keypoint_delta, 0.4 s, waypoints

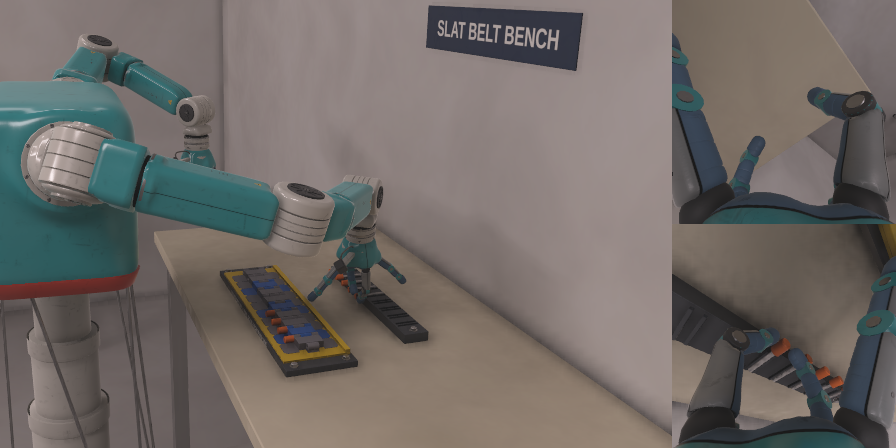R 58 559 1399, 1 98 18, -36 -17 92, 17, tips 0 -15 123, 95 0 110, 0 15 123, -96 0 108. L -316 480 1776, 1 100 0, -93 1 -36, 62, tips 0 37 123, 97 0 108, 0 -38 123, -96 0 108. Base. Camera 586, 1 29 96, 100 -3 0

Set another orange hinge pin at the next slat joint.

R499502500495498515507503484t500507500i502500498m500493500r500500500 L500499500500501499499501500t500500500i500500500m500500500r500500500 B500500500
